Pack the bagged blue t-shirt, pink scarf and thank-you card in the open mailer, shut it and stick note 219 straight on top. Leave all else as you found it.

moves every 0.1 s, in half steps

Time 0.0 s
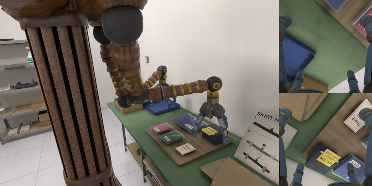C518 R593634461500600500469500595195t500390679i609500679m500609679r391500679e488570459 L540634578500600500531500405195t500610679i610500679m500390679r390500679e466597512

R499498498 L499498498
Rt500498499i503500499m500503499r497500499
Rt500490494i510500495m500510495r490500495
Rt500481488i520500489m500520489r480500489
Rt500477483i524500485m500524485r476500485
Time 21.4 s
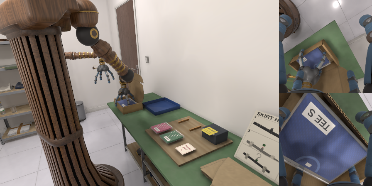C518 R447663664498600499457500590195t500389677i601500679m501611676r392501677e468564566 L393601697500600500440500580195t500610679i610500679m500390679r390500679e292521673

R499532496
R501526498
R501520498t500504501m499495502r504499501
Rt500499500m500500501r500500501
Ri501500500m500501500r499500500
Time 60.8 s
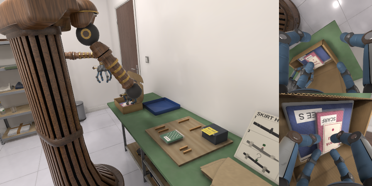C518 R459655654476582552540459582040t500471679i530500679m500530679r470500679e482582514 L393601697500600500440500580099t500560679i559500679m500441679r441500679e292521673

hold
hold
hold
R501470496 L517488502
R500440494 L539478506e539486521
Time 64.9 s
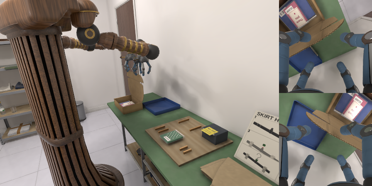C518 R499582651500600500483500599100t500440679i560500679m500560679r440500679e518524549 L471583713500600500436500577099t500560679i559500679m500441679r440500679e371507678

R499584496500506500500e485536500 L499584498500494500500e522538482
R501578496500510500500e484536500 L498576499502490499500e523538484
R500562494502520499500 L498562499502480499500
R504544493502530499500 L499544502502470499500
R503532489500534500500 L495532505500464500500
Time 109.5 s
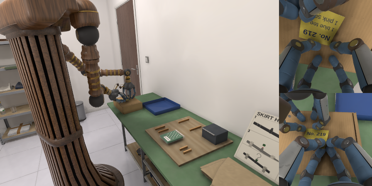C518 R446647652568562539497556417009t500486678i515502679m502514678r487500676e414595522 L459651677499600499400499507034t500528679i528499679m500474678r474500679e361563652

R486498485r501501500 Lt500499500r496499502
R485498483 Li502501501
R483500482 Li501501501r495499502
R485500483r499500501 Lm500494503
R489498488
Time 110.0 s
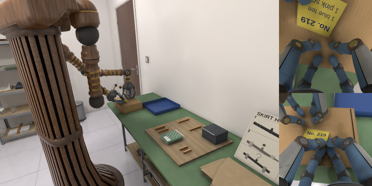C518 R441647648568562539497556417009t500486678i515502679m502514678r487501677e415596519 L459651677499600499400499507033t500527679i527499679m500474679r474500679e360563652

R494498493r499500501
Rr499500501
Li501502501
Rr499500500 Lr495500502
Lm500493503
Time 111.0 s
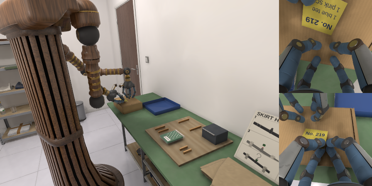C518 R442647649568562540498555417009t500486678i515502679m502514678r485500678e415596519 L460647676500600501400500507039t500527679i528501680m500468681r469500680e359562654

R517498508502494499500 L501466487504500491500m500505498
R517498510502492499500 L503470487506500490500m500505498
R517498510500492500500 L502480491504500493500
R517500510500494500500 Lr501500499
R520500511500494500500
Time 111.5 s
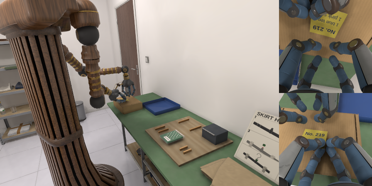C518 R446647653566561544503556417009t500486678i515502679m502514678r485500678e416596519 L460642675506600503400506507034t500527679i527500679m500473679r473500679e353564654

R518500512500494500500
R512498505 L501498496
R504498499502498499500r500501500
hold
hold
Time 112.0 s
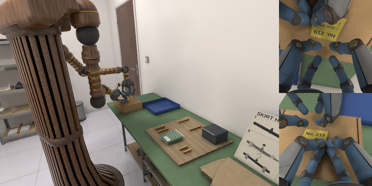C518 R448647654565561546506556417009t500486678i515502679m502514678r485501678e417596519 L460642674506600503400506507034t500527679i527500679m500473679r473500678e353564653

hold
L499500498i499500500m500502499
L497502497497494503500t500494500i494500500m500507499r505500500
Rr500499500 L493504496494488508500t500489500i490500500m500511500r511500500
L490504494490486509500t500493496i489500494m500511495r510500495
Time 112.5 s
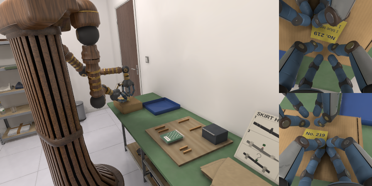C518 R448647654565561546506556417009t500486678i515502679m502514678r485501678e417596519 L459643674503600500400503501019t500519679i520500679m500480679r480500679e355564653

Rr501499500 L490504494490486509500t500499500i498500500m500501500r501500500
L490506494490484509500t500498501i498500501m500501501r502500501
L490506494490484511500t500493497i490500495m500510495r510500495
L490506494490486511500t500500501i500500501m500500501r500500501
L491506496492486508500t500499500i499500500m500502500r501500500
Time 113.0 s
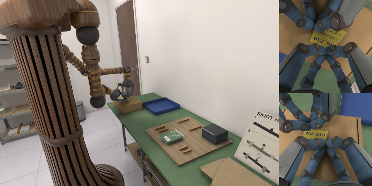C518 R448647654565561546506556417009t500486678i515502679m502514678r485500678e417596519 L456645673495599490401493487010t500516678i514500677m500486677r485500677e359563653

Rr500501500 L491506496492484508500t500490495i487500492m500514492r513500493
L490506494490484509500t500500501i501500502m500499502r499500502
L490504494490486509500t500498499i496500498m500504498r503500498
Rr499500500 L492504494492488508500t500501501i500500501m500500501r499500501
L495508495t500503502i504500502m500496502r497500502
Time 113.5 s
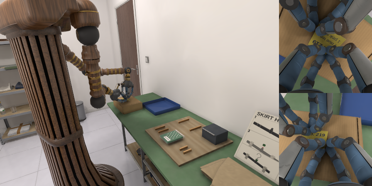C518 R448647654565561546506556417009t500486678i515502679m502514678r485501678e417596519 L454647672489598481404484475006t500514678i512500677m500488677r487500677e363562652

L495514497t500503502
L497516497
L497516497
R501498498 L497518497
L499516496
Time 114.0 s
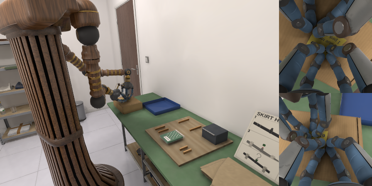C518 R448647654565561546506556417009t500486678i515502679m502514678r484501678e417596519 L453651672489598481404485475011t500516679i516500679m501486678r485501678e364563651

L498512494
hold
R499500496r501500499 Li500499500m498497502r497498502
R498498492 Lm498496502r497497502
R496498491r502500499 Lr496497502
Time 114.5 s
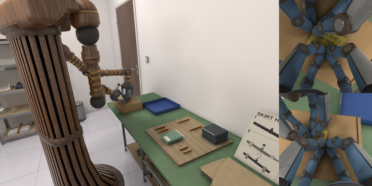C518 R448647654565561546506556417009t500486678i515502679m502514678r482500679e417597518 L453651672489598481404485475010t500516679i516500679m501486678r486502677e364563651

R495498489 Lm497495503r496496503
R495498489r504501498 Lm497494503r495496503
R495496489r506501497
R495496487 Lm496494503r494496503
R493496487r508503496 Lm496493504r494495504
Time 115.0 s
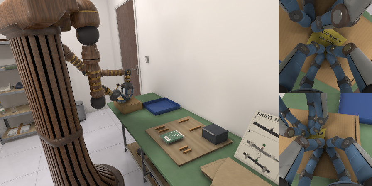C518 R447647651565561545505556417009t500486678i515502679m502514678r483499678e418597517 L453651672489598481404485475010t500516679i516500679m501486678r486502678e364563651

Lr493495504
Rt500499501i501500500m499501500r501500501 Lm495492504
Ri501499500m499502500r497499502 L499512496r492495504
Rt500499500 Lm495492504
Rt500499500i501499500
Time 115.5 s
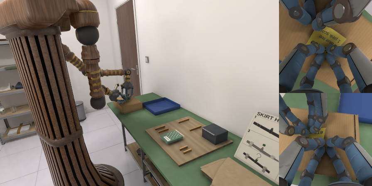C518 R447647651565561546506556417011t500484679i516501679m501515678r485500678e418597516 L453651672489598481404485475011t500516679i516500679m501486678r486501678e364563651

Lm495491504r491494504
hold
R500500500 Lm495490504r490494504
hold
Lm494490505
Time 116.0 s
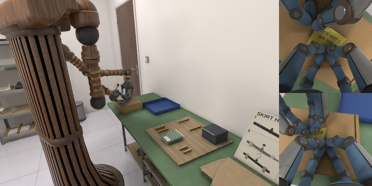C518 R447647651565561546506556417012t500484679i516500679m501516678r484500678e418597516 L453651672489598481404485475011t500516679i516500679m501485678r485501678e364563651

Lr490494505
Lm494489505r489494505
R493494483 L499504496t500506500i506500500m494483505r483493505
R479486458 L499490496t500511500i511500500m494476504r476493504e502492508
R472476433 L501482496504494499500t500509500m496475504r476495504
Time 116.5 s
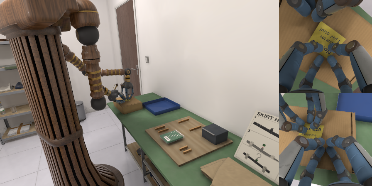C518 R443645645564561546506556417012t500484679i516500679m501516678r484500678e420598513 L453649672489598481404485475034t500524679i523500678m495470681r471495681e363563651

R476462415 L502486491511488495500m500484502r482499502
R488452406t500494500i506500500m499506500r494500500 L503492487517484493500m503502499r501504499
R504444406500500500500t500489500i511500500m499512500r488500500e553502432 L504496484520482491500m504510497r510505497
R513448416t500485500i516500500m500516500r484500500e551498443 L507498486520482491500m504511497r511504497
R513456432t500483500i518500501m500518501r482500501 L507500488516484492500r507502498
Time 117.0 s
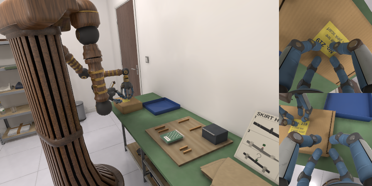C518 R443632622564561547506556418039t500470679i529500678m500528678r472500678e433599493 L454648669498600496409497459036t500527679i527500679m500471679r471499679e355569648

R511472454t500487500i514500501m500514501r486500501 L504508493513488495500
R503488481t500493500 L499524496
L499526498m500501500r501500500
L499516498
R501500498 L499504498
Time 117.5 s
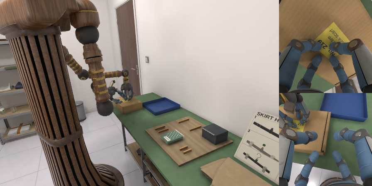C518 R443630619564561546506556417060t500460679i540500679m500540679r461500679e436598490 L455651669500600500411500455034t500526679i527500678m500473679r473500679e354571646

R501500498 L499490498
L487484491i500501501
L466488482
L463502479e464514489
L480516489
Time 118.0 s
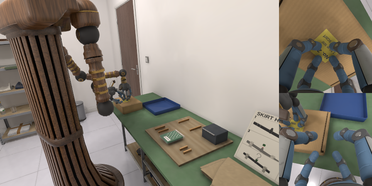C518 R443630619564561546506556417060t500460679i540500679m500540679r460500679e436598490 L449650666500600501411501455034t500527679i527500679m500473679r473500679e348574644

L495520495
L501512498
L499504498i501500500
L498490499
L486484493t500501500i501499500
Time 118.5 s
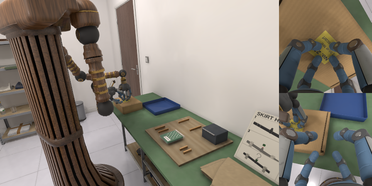C518 R444630619564561546506556417060t500460679i540500679m500540679r460500679e436598490 L449650666500600500411500455033t500527679i527500679m500473679r473500679e348574643

L469488483
L465502478
L480516487
L497520495
L502512499
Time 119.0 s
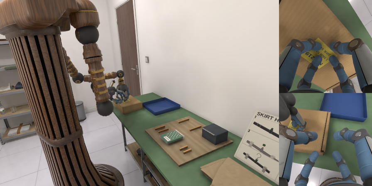C518 R443630618564561546506556417060t500460679i540500679m500540679r460500679e436598490 L444651663500600501411500455034t500527679i527500678m500474678r473500678e342577640

hold
Li500500501
Lt500499500
Lm500499501
hold
L499496498t500506500i508499501m500491501r493499501
L499470498t500514500i515499501m500483501r485499501e499490513
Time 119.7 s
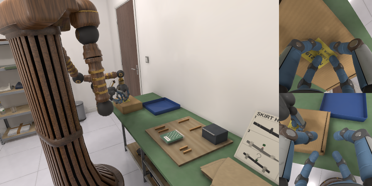C518 R443630619564561546506556417060t500460679i540500679m500540679r460500679e436598490 L444651663500600500411500455036t500528679i528500679m500472679r472500679e342577640

L507438502500502500500t500517500i519500500m500479500r482500500e505480528
L519416509500508500500t500511500i512500500m500488500r488500500e518468537
L530410513500514500500m500495500e532460543
L539410517500518500500e542452549
L539420517500518500500m500501500e543452545
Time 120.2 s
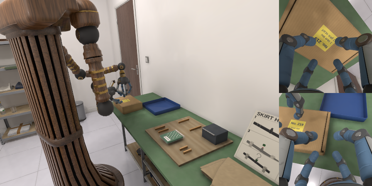C518 R443630619564561546506556417060t500460679i540500679m500540679r460500679e436598490 L448633666500600501408500462070t500545679i545500679m500455679r455500679e347569650

L533434514500516500500
L520456507500510500500
L509480502
hold
hold
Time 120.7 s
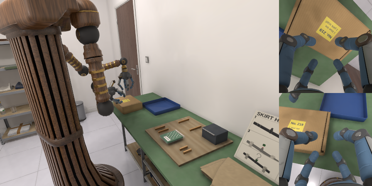C518 R443630619564561546506556417060t500460679i540500679m500540679r460500679e436598489 L455621669500600500404500471069t500545679i545500679m500456679r455500679e352563655

hold
hold
L499502498
hold
hold
hold
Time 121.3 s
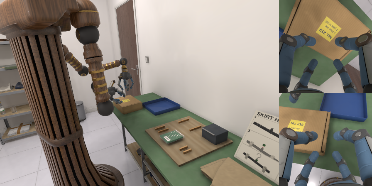C518 R443630619564561546506556417060t500460679i540500679m500540679r460500679e436598489 L455621669500600500404500471069t500545679i545500679m500456679r455500679e352563655

hold
L499498498
hold
hold
hold
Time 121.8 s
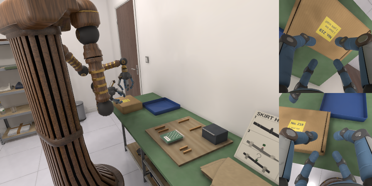C518 R443630619564561546506556417060t500460679i540500679m500540679r460500679e436598489 L455621669500600500404500471069t500545679i545500679m500456679r455500679e352563655

done
